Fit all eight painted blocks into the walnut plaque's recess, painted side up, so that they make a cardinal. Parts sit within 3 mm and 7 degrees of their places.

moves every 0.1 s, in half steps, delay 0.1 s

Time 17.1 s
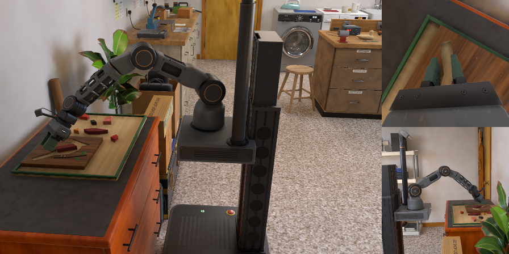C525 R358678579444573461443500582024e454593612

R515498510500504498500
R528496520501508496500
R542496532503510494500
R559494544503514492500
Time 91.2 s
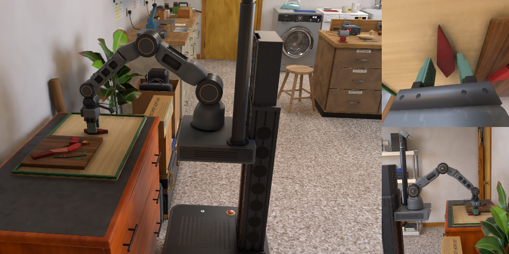C525 R391687642500600499500499400046e458586634

hold
R500500500500500500484
hold
hold
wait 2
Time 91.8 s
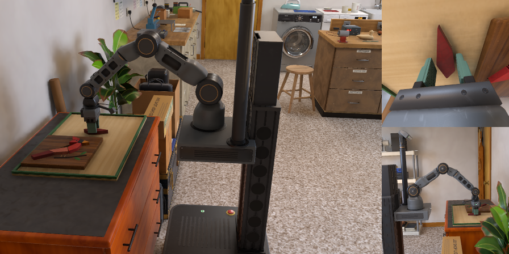C525 R391687642500600499500499400035e458586634

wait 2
R500498502500500500496
hold
R500500500
hold
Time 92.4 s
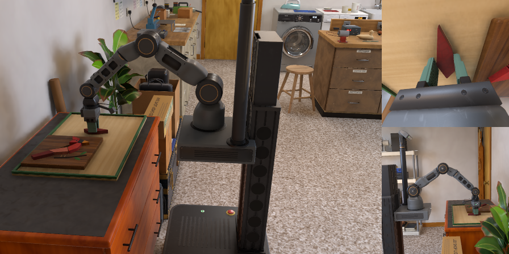C525 R391687642500600499500499400034e458586634

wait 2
R500490500
R500478500
R497464494500510500500
R492458485500524502500
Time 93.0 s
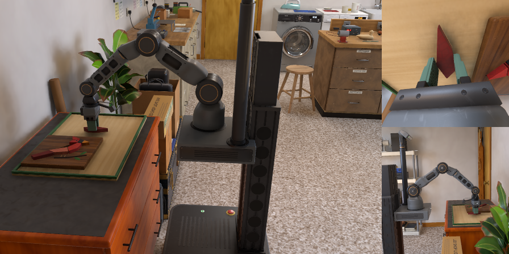C525 R391683641500600499497499400034e459584633

R487460472500540502500
R486470464500552500500
R483480460500558500500
R483484462500560500500
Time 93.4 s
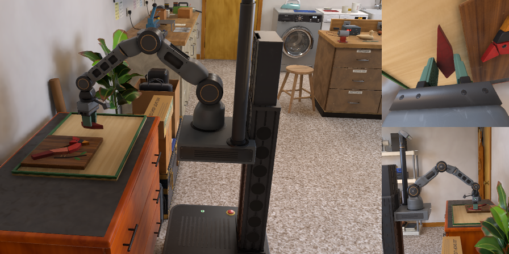C525 R388676634499600500463500407034e460582630

R485488462498560500500
R485492462498560502500
R485496460500558500500
R483496460500558500500
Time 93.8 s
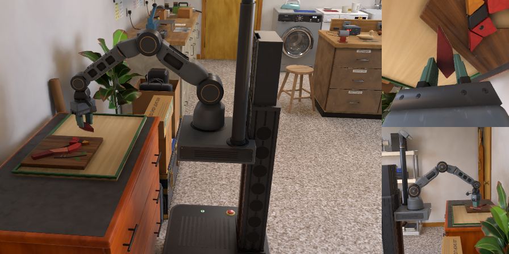C525 R385674626499600500427499431034e459584626

R483496462498560500500
R485496462498560502500
R485498462498560500500
R485500462500558500500
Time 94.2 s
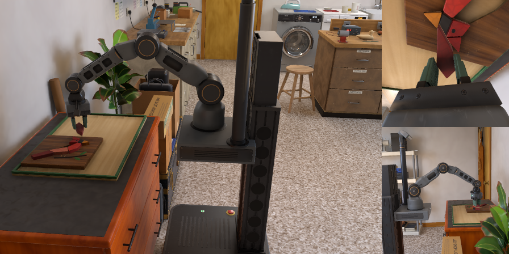C525 R381674618499600499405499469034e457586622

R483502462500558500500
R485502462498560500500
R485502462498560500500
R485504462500560500500
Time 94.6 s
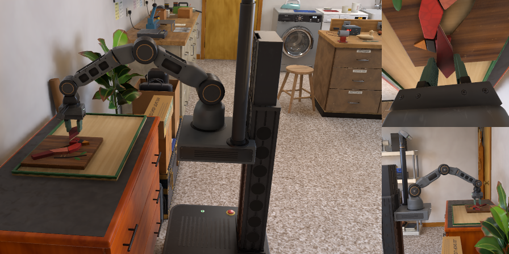C525 R378674609500600499401500512034e455590619

R485506462500558500500
R485506462498558502500
R484506464498558502500
R486508464500556500500
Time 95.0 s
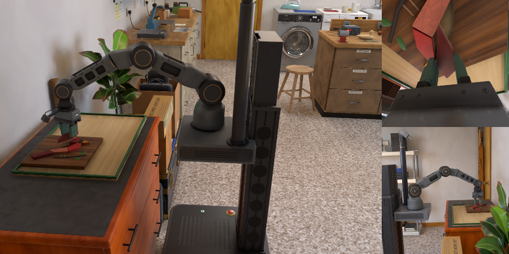C525 R375675601499600499415500552034e453595615

R488510470500548500500
R489510476498538500500
R494508485498526500500
R497508492500516500500
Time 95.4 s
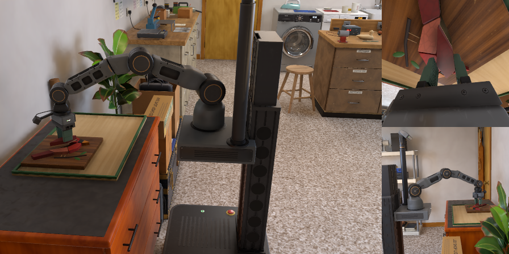C525 R373678596500600498433501574034e451599612

R499504496
R498502498500502500500
R500500500
hold
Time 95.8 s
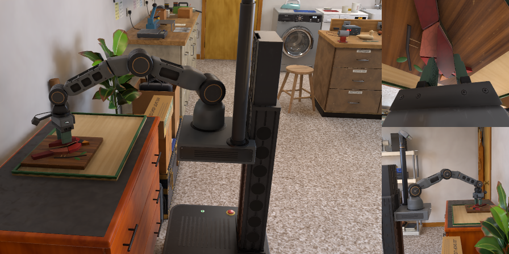C525 R372678595499600499436501577034e451600612

hold
R500502500
R500506500
R500508500
R500508500
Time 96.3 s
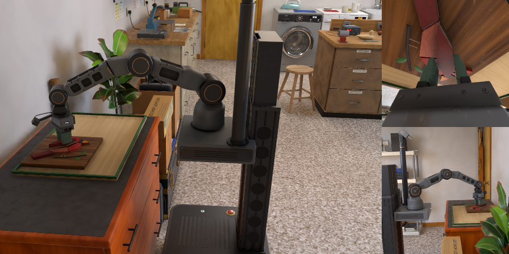C525 R372679595499600499436501576034e451600612

R500506500
R500506500
R500508500
R500510500
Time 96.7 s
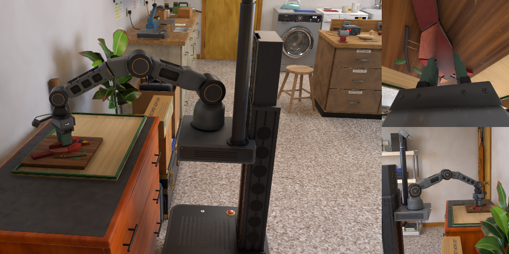C525 R372680595499600499436501576034e451601612

R500510500
R500508500
R500508500
R500506500
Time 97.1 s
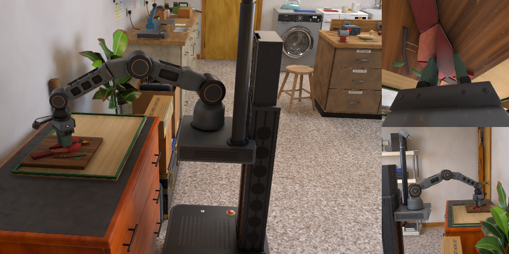C525 R372683595499600499436501576034e450602612

R500504502
R500504502
hold
hold
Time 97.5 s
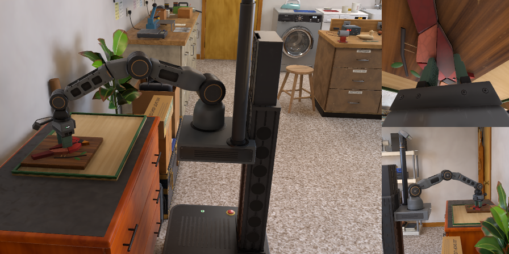C525 R372683596499600499436501576034e450603612

hold
R500486500
R500472500
R500464500
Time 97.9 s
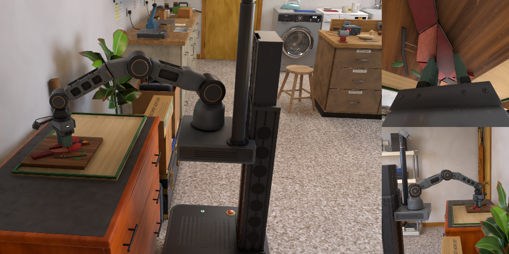C525 R372681596499600499436501576034e450601612

R500468500
R500480500
hold
hold
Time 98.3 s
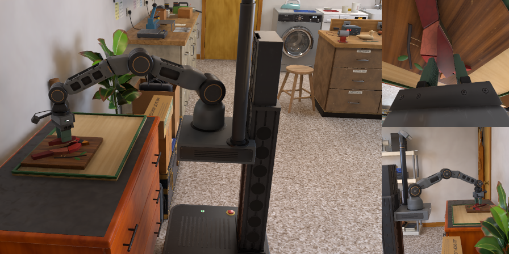C525 R372676596499600499435501576034e451599612

hold
R500502500
R500506500
R500510500
R500512500
R500512500
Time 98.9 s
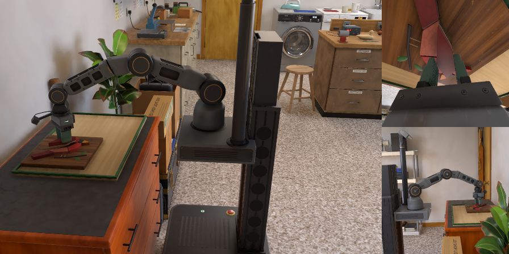C525 R372677596499600499436501576034e451600612

R500510500
R502508500
R502506500
R500506500
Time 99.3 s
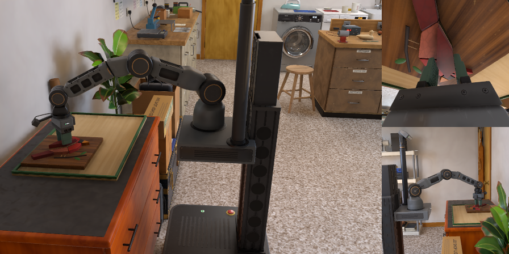C525 R372680596499600499436501576034e451601612

R500508500
R500510500
R500510500
R500508500
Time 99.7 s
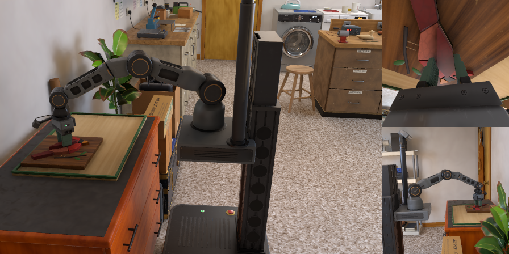C525 R373682596499600499436501576034e450602612

R500506500
R500506500
hold
R500502502
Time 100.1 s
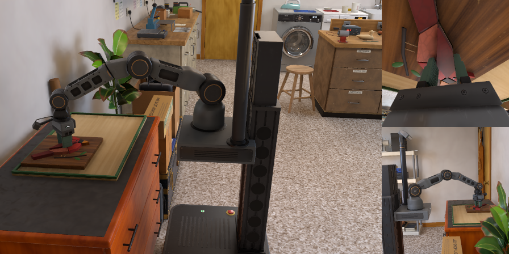C525 R372683595499600499436501576034e450602612

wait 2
R500500500
hold
R500500500500500500510
R500500500500500500506
hold
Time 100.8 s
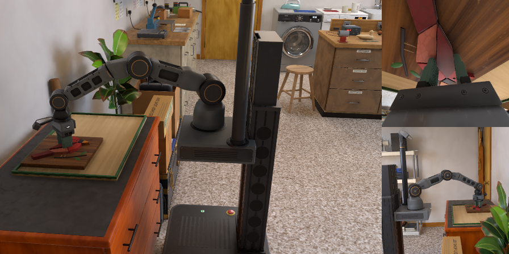C525 R372683596499600499436501576034e450603612

hold
hold
hold
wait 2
R500490500
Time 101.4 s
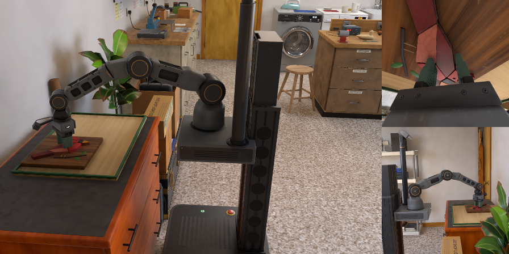C525 R372683596499600499436501576040e450603612

R500478500500500500540
R500458500
R498440500499500504500
R494418499497500510500
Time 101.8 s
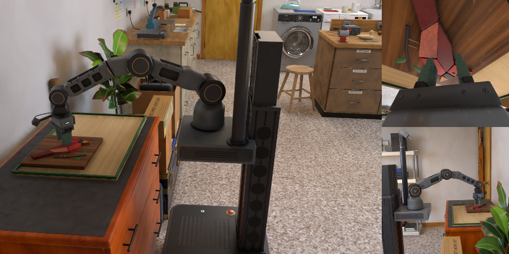C525 R372677596499600499435500576040e451600612

R490402499492500515500
R484394498488500519500
R476396499483500524500
R464408497476498529500
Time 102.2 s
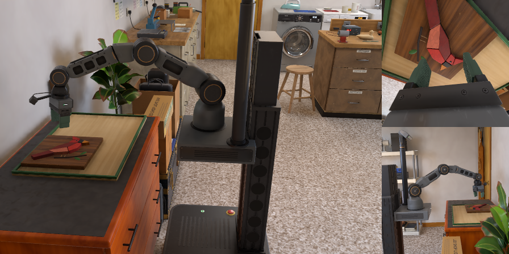C525 R369654595485598490436498577077e458587615

R454428498469498534500
R454460500472500529500
R460488501477500521500
R472506498486500514500
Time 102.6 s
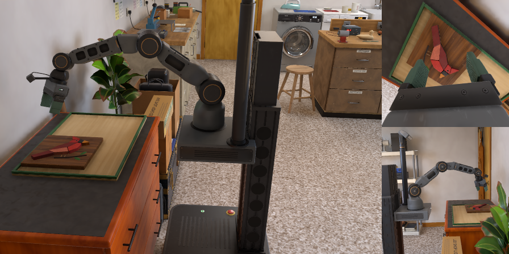C525 R360644595465589471435500576080e460584619

R484508500491500509500
R494504499
hold
hold
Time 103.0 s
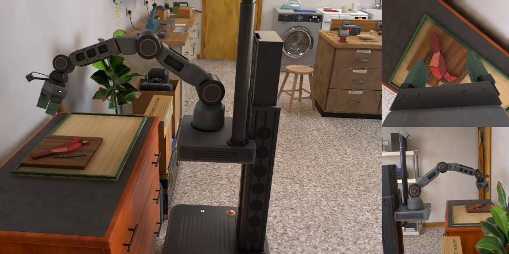C525 R358645595462587468435500576080e459584619

hold
hold
hold
hold
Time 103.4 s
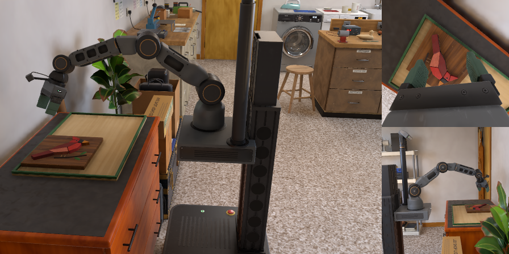C525 R358645595462587468435500576080e459584619

hold
hold
hold
hold
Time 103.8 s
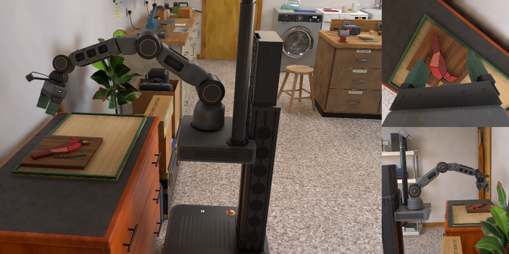C525 R358645595462587468435500576080e459584619

done
